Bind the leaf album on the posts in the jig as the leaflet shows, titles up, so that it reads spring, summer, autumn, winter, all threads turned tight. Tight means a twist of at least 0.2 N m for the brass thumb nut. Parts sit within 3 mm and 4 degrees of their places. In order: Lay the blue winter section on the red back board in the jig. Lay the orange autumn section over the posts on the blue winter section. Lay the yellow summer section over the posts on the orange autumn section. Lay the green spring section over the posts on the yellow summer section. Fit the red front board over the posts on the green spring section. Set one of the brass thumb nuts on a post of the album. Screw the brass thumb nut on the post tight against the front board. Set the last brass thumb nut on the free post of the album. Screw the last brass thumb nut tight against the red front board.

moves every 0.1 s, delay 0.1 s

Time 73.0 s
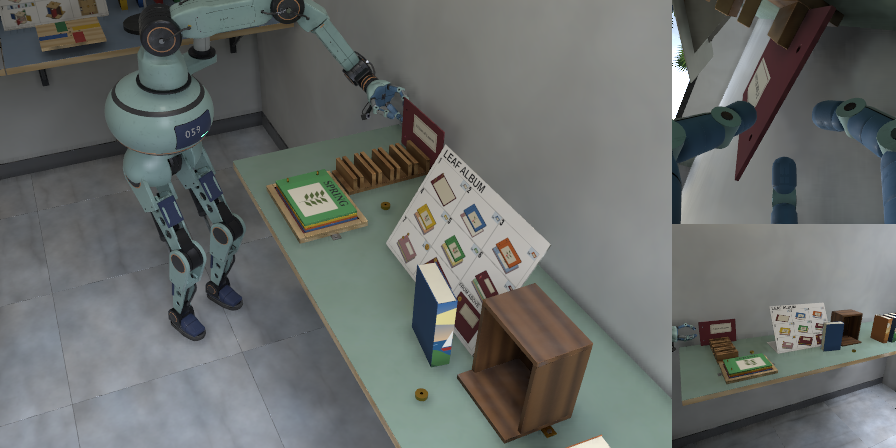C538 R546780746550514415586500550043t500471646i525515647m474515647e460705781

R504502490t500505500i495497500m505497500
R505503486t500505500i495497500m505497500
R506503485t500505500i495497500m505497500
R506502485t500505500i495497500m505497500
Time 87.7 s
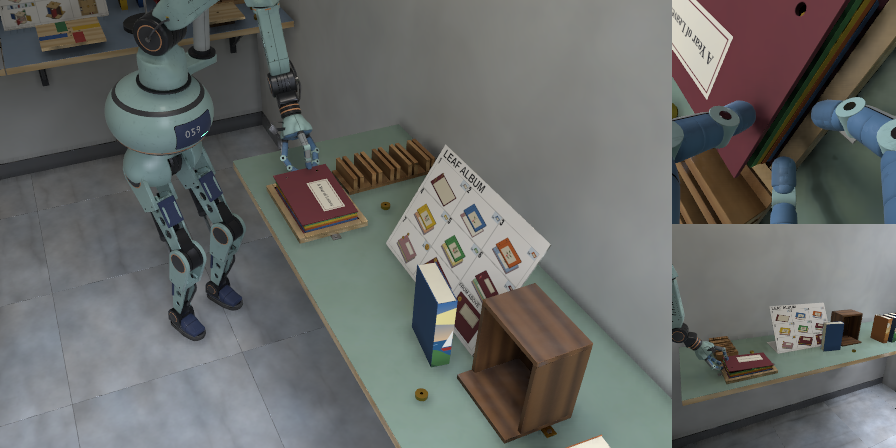C538 R476791688526574439470567568044t500469646i526515647m474515647e437660732

R511502500
R505501500
hold
hold
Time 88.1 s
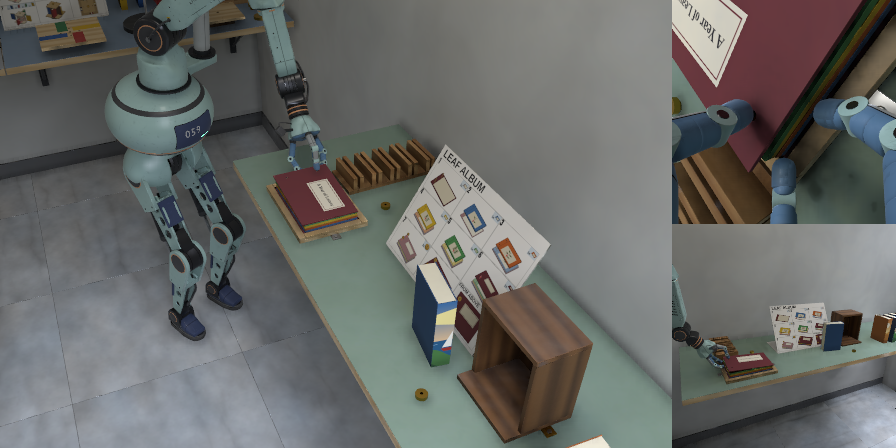C538 R481792688526574439470567568046t500469646i527515647m473515647e439662733

hold
R500502500
R500504500
R500505500
R500503501
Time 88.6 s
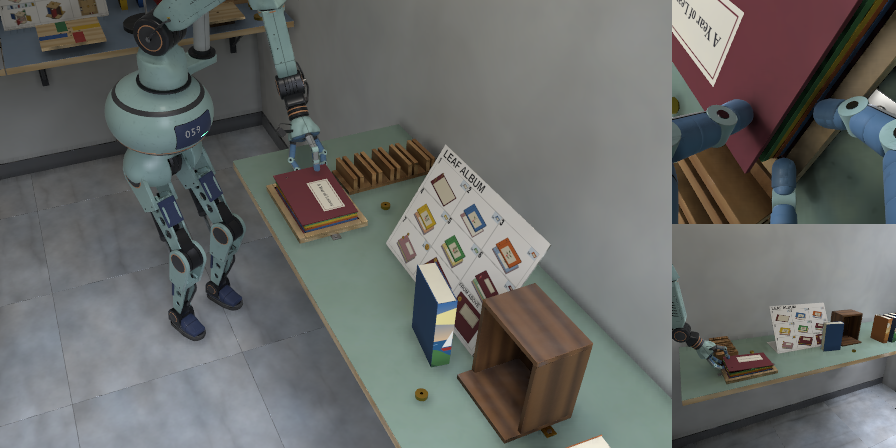C538 R481793688526574439471567568046t500469646i527515647m473515647e440663733

R501502502
R501502503t500501500
R502501504t500502500
R502500504
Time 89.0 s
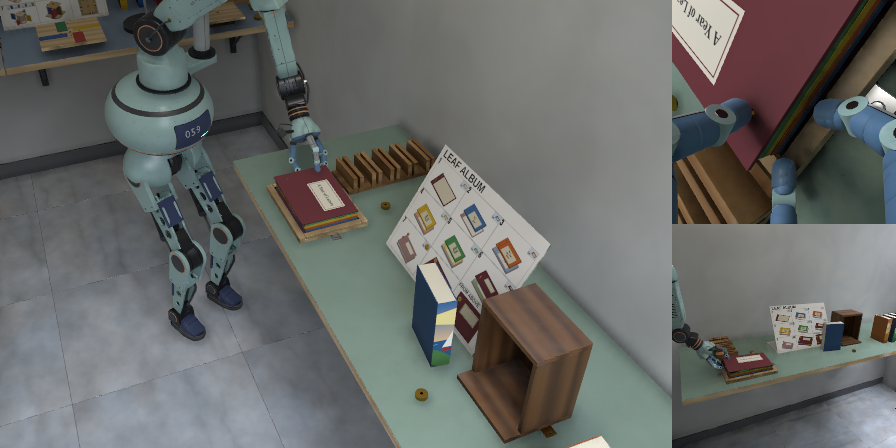C538 R481794689527574438471567568046t500468647i527515647m473515647e440663733

R501500502
hold
hold
hold
R499496501t500493500i506504500m494504500
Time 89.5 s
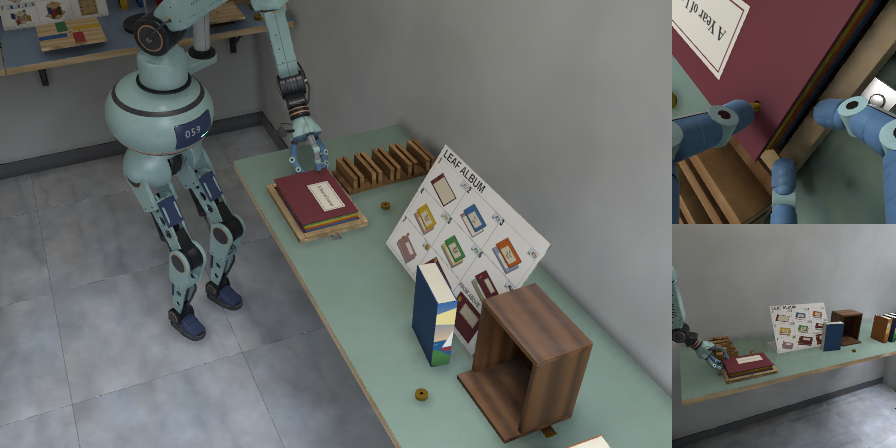C538 R482794690527574439470567568045t500469647i527515647m473515647e441663734

R499490501500501500500
R496483499500503500500m495503500
R493478495500507501500
R486477486500514502500
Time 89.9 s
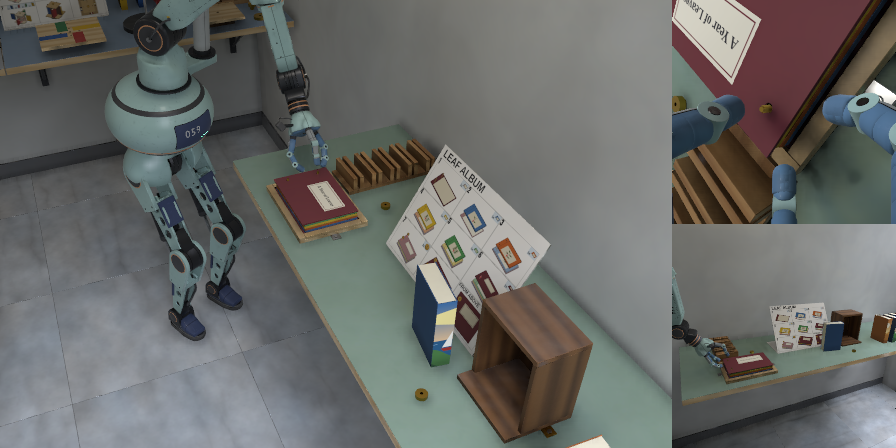C538 R480788690524574438473567569059t500463647i532519647m468519647e438660735

R478479476501520503500
R471485466502525502500
R465491459503528501500
R463497456504527500500
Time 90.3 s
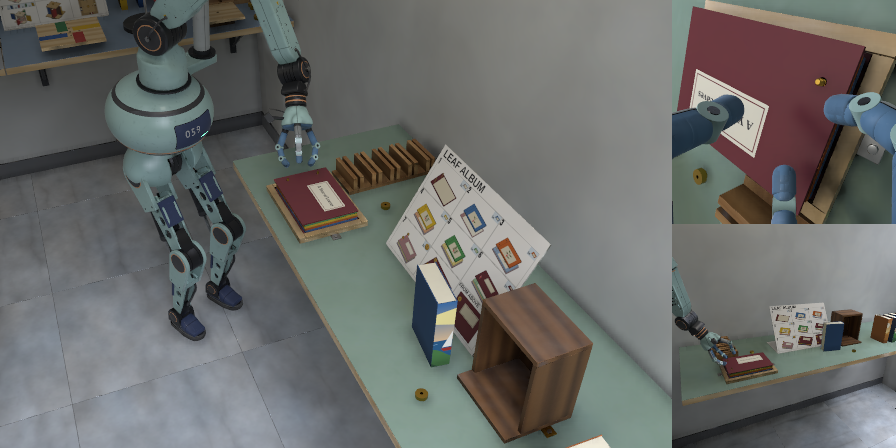C538 R471781680505576435490565575060t500462647i533519647m467519647e432654733

R462499455505525499500
R461500454505524498500
R460500453505523497500
R461500454506521496500
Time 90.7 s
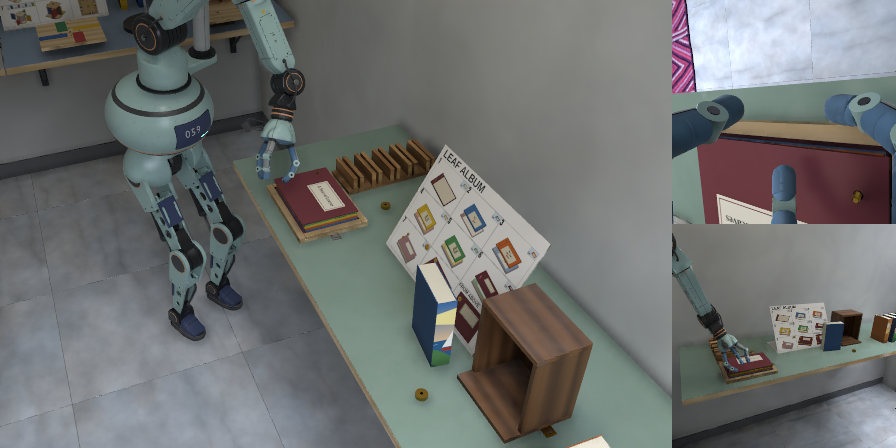C538 R452780658480581445525559577060t500462647i533519647m467519647e427655721

R461499454506520496500
R460499453506519496500
R460500454507517495500
R460501453508517494500
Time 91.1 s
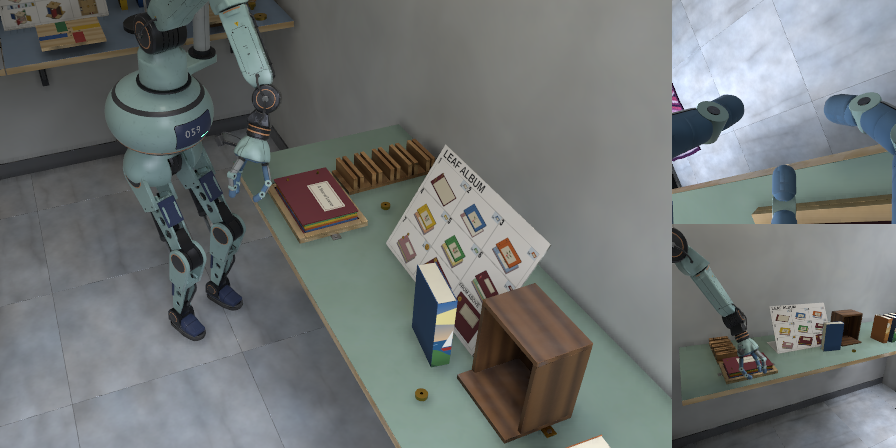C538 R434780638472587460551549571060t500462647i533519647m467519647e418658708

R460501452508516493500
R459502452509514491500
R459502453510513490500
R458501452510511488500
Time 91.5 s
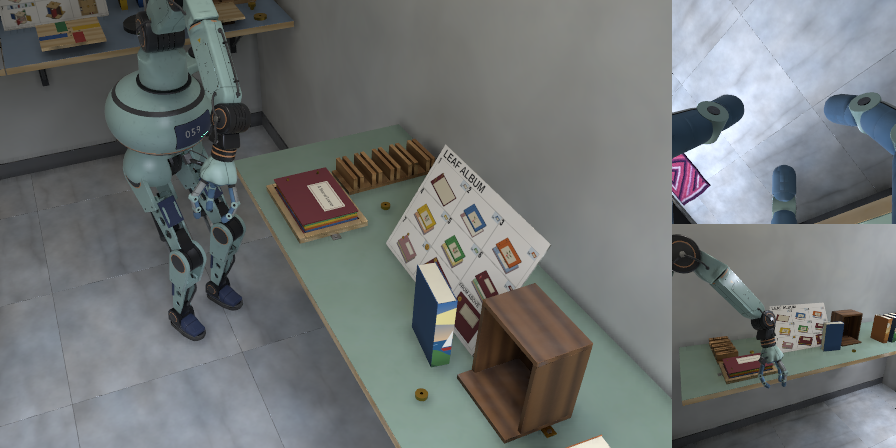C538 R418781620474594477569535563060t500462647i533519647m467519647e407664694

R460501454510509487500
R463501458509507487500
R468502464507505487500
R477501473504504490500
